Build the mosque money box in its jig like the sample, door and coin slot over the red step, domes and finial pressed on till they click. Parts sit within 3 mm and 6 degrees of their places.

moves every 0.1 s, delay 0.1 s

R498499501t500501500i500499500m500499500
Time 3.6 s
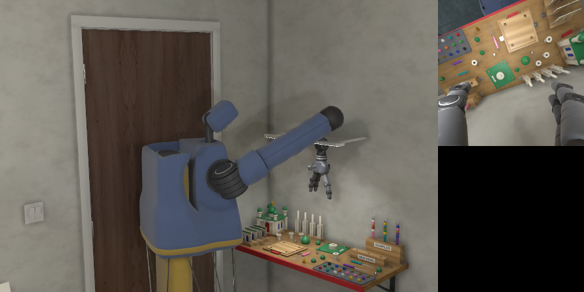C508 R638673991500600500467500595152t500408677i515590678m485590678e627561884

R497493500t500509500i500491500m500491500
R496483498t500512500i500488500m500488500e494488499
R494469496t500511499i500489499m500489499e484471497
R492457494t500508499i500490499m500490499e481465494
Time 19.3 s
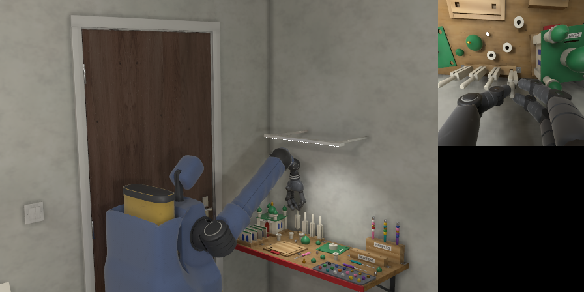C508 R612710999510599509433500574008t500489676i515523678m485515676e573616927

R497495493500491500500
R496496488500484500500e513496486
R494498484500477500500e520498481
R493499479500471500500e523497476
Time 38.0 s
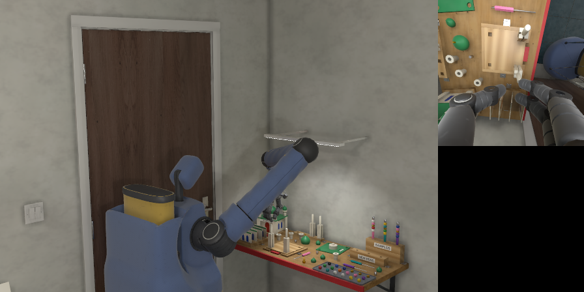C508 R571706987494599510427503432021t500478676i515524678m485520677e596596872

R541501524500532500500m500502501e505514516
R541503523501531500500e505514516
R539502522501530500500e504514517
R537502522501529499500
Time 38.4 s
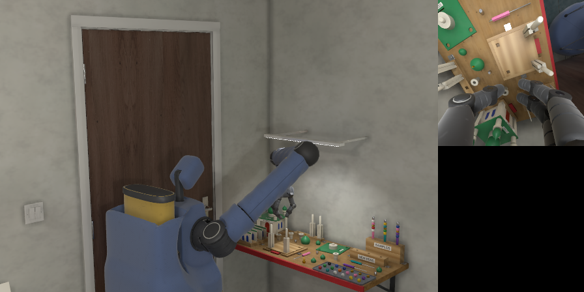C508 R588707997498599511404501471024t500476676i515523678m485522678e598601878

R536503523501528499500
R536503525501528499500
R537503526501529499500
R539502528501531499500e495518533
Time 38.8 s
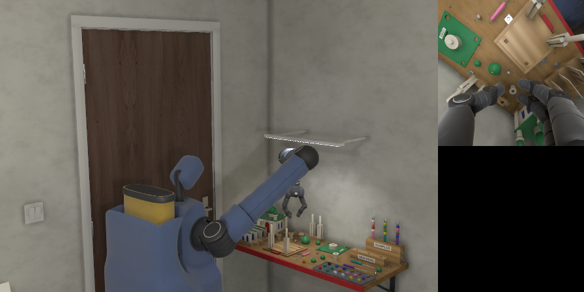C508 R605708999502599512401500513024t500476676i515523678m485522678e599607887

R540502530501531499500e491518537
R538502528501530498500
R533502525501527498500
R525504518501521498500
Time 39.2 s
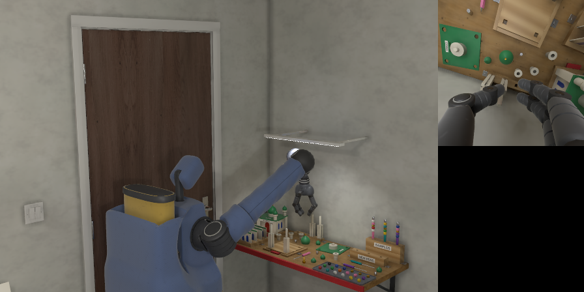C508 R622710999507599511416500555024t500476676i515523678m485523678e596615901

R517506511501515498500
R508510504501508499500
R501513501500503499500
R498509500
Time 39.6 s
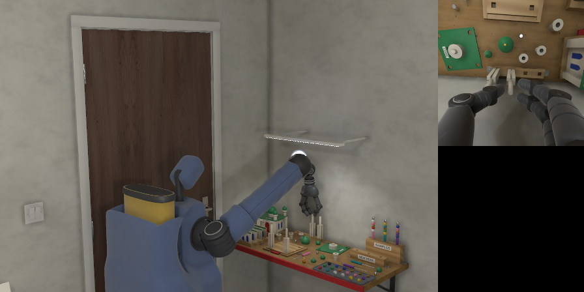C508 R631713999509599509432500573024t500476676i515523678m485523678e595621909

hold
R498498500
hold
Rt500503501m500497501
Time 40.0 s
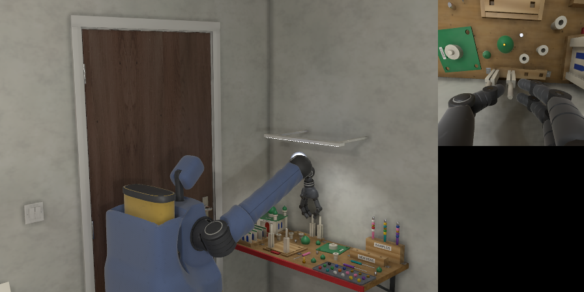C508 R631716999510599509432500573024t500476676i515523678m485523678e595622909

Rt500506499m500494498
Rt500506499m500494498
Rt500507499m500494498
Rt500506499m500494498
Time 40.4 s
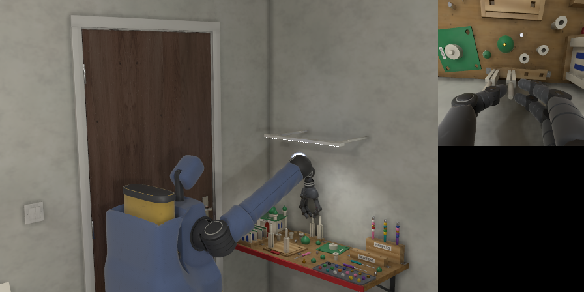C508 R631716999510599509432500573016t500482676i515523678m485517677e595622909

Rt500506499m500494498
Rt500506498m500494498
Rt500506499m500494498
hold
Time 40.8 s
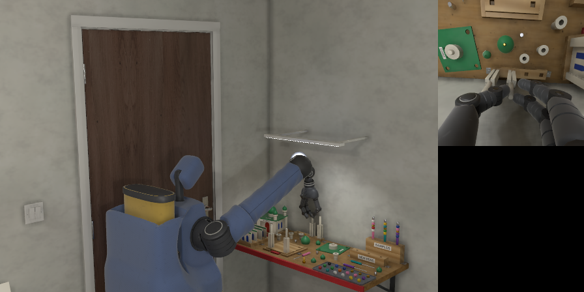C508 R631716999510599509432500573009t500487675i515523678m485514676e595622909

hold
hold
R499495500
R499492500
R498488500
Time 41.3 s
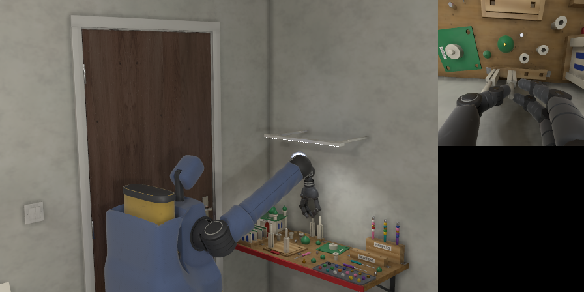C508 R631715999510599509432500573008t500488676i515523678m485514676e595622909

R498486500
R498487500
R499491500
R499495499
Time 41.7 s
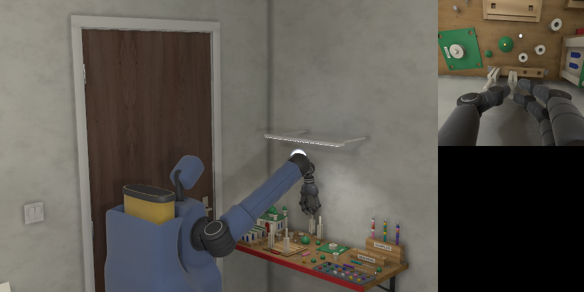C508 R631710999510599509432500573008t500488676i515523678m485514676e594620909

hold
hold
hold
R494496498500502500500
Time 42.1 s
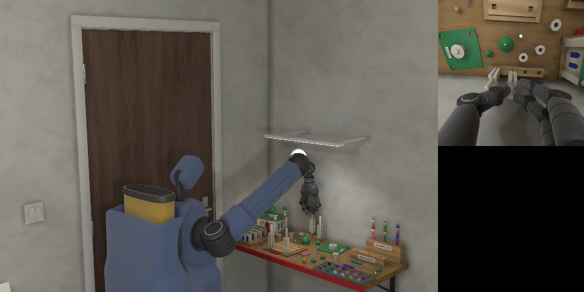C508 R631710999510599509432500573008t500488676i515523678m485514676e593619909

R488493496500505500500e498496499
R479493491500511500500e495487494
R470494485500517500500e496485490
R467495478499523501500e498485487
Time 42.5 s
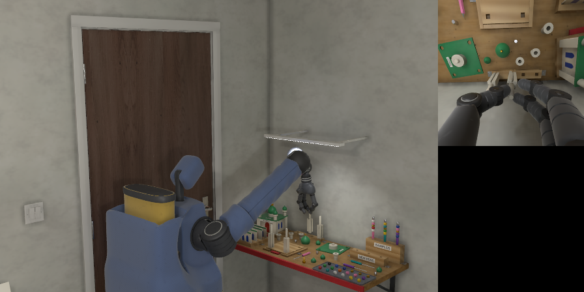C508 R625708999511599508441500581008t500488676i515523678m485514676e593616907

R469496474499528501500e497484487
R472497471499531501500e496482486
R475498470500531501500e499486485
R480500468500532502500e500487483
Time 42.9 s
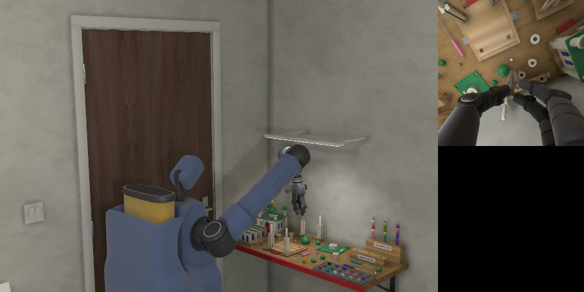C508 R612707999513599503478500598008t500488676i515523678m485514676e591607900

R484502465500532502500e505493482
R487503464499532502500e507494480
R488504463499531502500e507494479
R491503464500530501500e511497478
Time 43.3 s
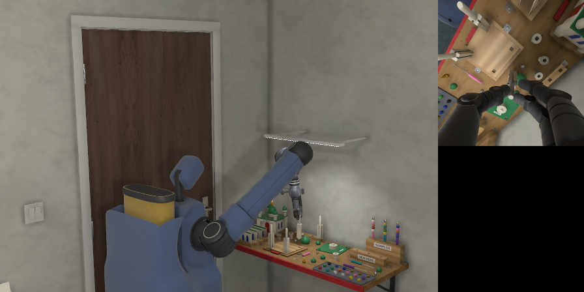C508 R606709996511599498524499597008t500488676i515523678m485514676e593602890

R494502466500528501500e515504478
R499503473500522501500e515507482
R501504481499514501500
R500505490499507501500
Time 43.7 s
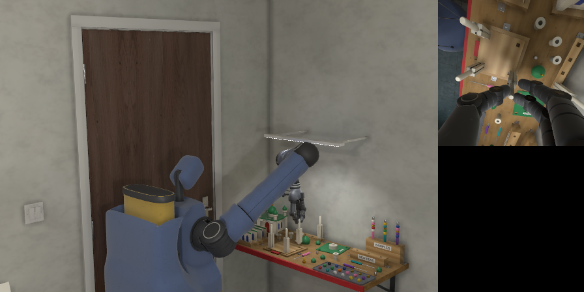C508 R605711983508600495557499582008t500488676i515523678m485514676e598602879

R499506497
hold
hold
hold
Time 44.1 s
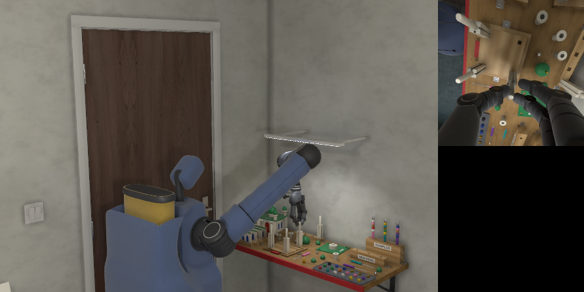C508 R605713981507600494560500580008t500488676i515523678m485514676e600603878

hold
R499499500
R499500501499500500500
hold
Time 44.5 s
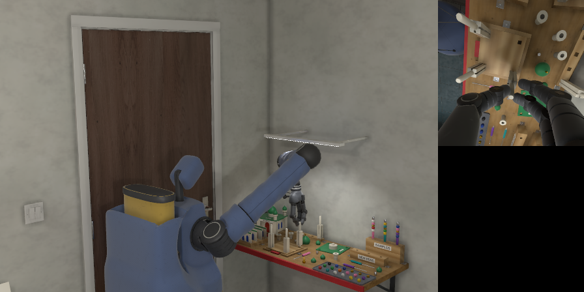C508 R605713981507600494560501580008t500488676i515523678m485514676e600604879

R498500502498501500500
Re494498509
hold
R498498500
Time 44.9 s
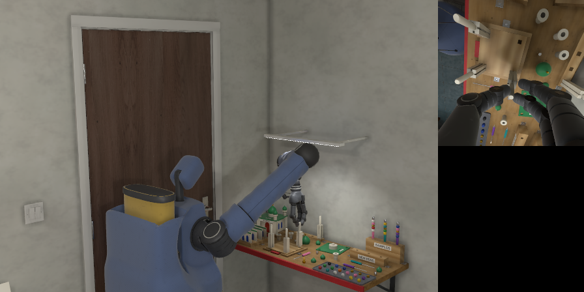C508 R605714982507599492561502579008t500488676i515523678m485514676e599603881

R499499500499500500500e498499504
hold
hold
hold
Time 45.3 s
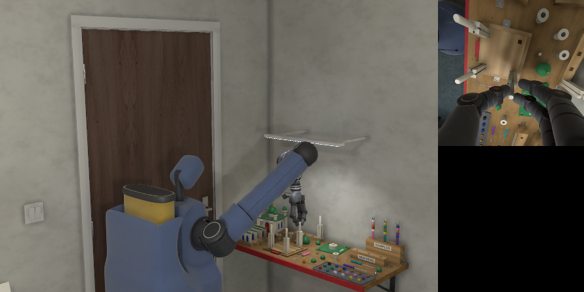C508 R605714982507599491561503579008t500488676i515523678m485514676e597602882

hold
hold
R498499500
hold
R498500500
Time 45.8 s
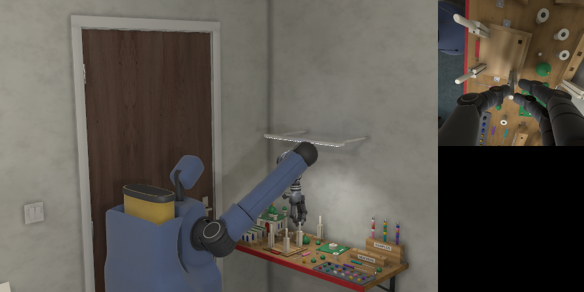C508 R605714982507599491561503579008t500488676i515523678m485514676e597602882

R498500499
R498501499
R499501500
R499503500
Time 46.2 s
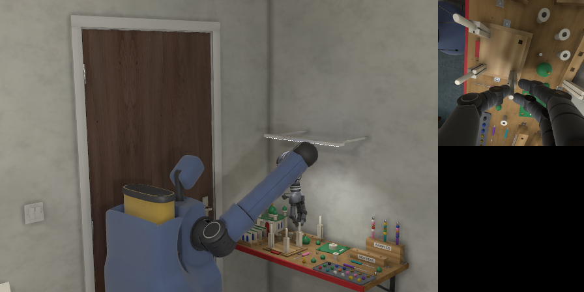C508 R605714981507599491561503579008t500488676i515523678m485514676e597602882

R498503500
R498503500
R499502500
R499501500
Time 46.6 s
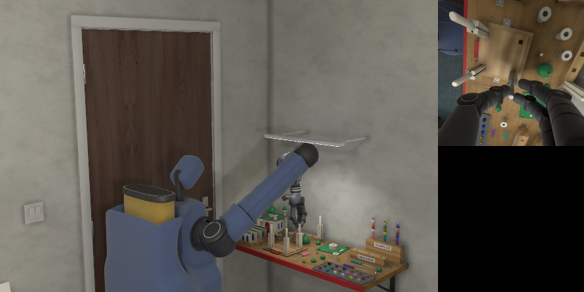C508 R605716982507599491561503579008t500488676i515523678m485514676e598603882

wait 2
Rt500502499m500497499
R499499500t500499500m500499500
R499498500t500498500i500502500m500502500
R498496500t500497500i500503500m500503500
R498491502500498499500t500497500i500505500m500504500
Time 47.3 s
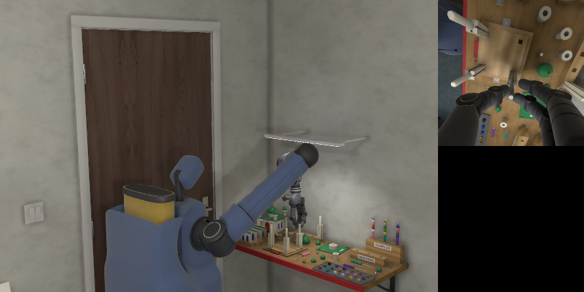C508 R605716982507599491561503579011t500486676i515524678m485515676e598603882

R497486506500496499500t500491500m500506501
R496483513500490500500i500501500
R497483521500484500500t500493500i500497500m500504501e484492515
R505487527500477499500i500496500m500502501e482493519
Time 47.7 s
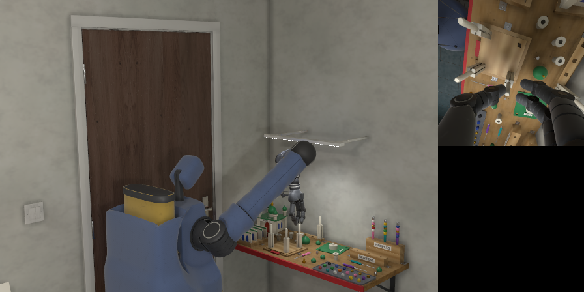C508 R604711986508599492552503585024t500478676i515527678m485521677e596601884

R516492529501471499500i500496500m500502501e485497520
R525497528501469499500i500498500e490501519
R530500527501468499500e493504518
R531502526501468499500e502513516
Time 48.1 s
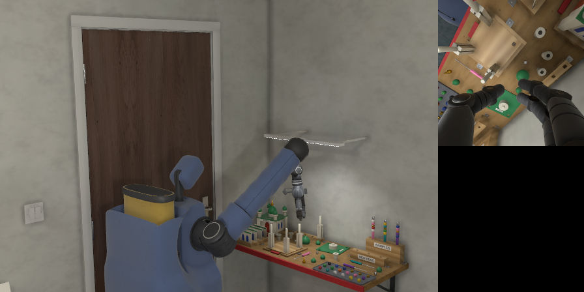C508 R612709998511599496514502599025t500476676i515523678m485523678e588598892

R532503525501467499500e510521513
R533505523502467499500e515526511
R533504521502468499500e516527510
R532501518502470499500e513524510
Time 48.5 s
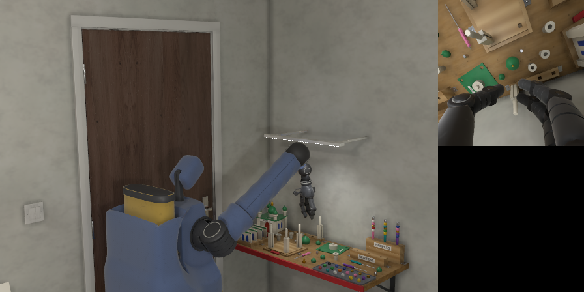C508 R627711999512599503466501594025t500476676i515523678m485523678e590605898

R530498516502472499500e511522510
R524499511501478499500e510520508
R516504507501485499500e508517507
R508509503501493499500
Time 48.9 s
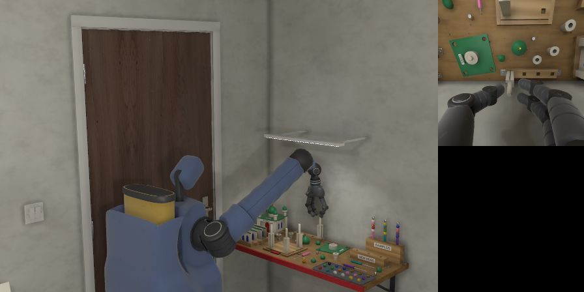C508 R639711999510599509433500574025t500476676i515523678m485523678e595614901

R501513501
R499508500
hold
R498498499
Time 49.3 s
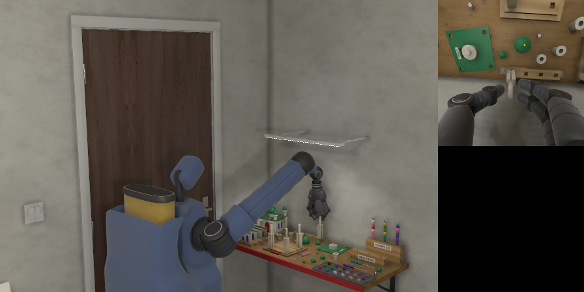C508 R640716999510599509432500573025t500476676i515523678m485523678e597616901

hold
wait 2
Rt500505500m500494498
hold
Rt500505500m500494498
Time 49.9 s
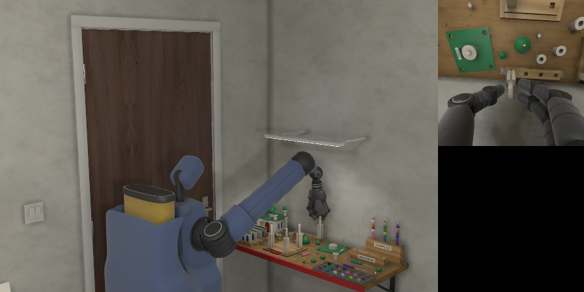C508 R640715999510599509432500573023t500477676i515523678m485522678e597616901

Rt500506499m500495499
Rt500506499m500495499
Rt500506499m500495499
Rt500506499m500495499
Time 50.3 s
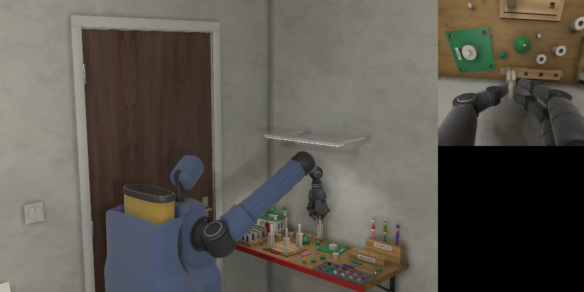C508 R640715999510599509432500573012t500484675i515523678m485515676e597616901

Rt500505499m500495499
Rt500505499
Rt500506499
hold
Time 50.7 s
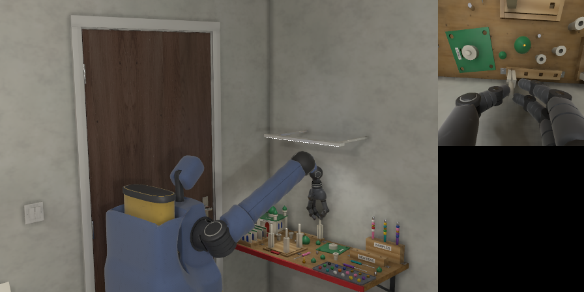C508 R640715999510599509432500573009t500487676i515523678m485514676e597616901

Rm500495498
hold
R499496500
R499493500
R498488500
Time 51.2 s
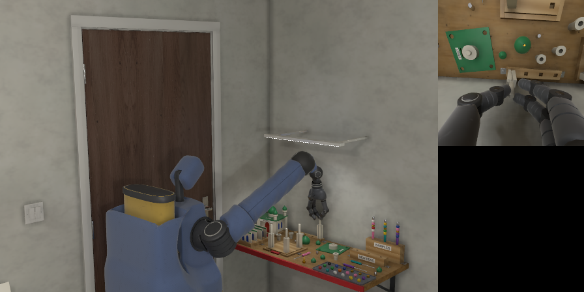C508 R640715999510599509432500573008t500488676i515523678m485515676e597616901

R498486500
R498486500
R498490500
hold
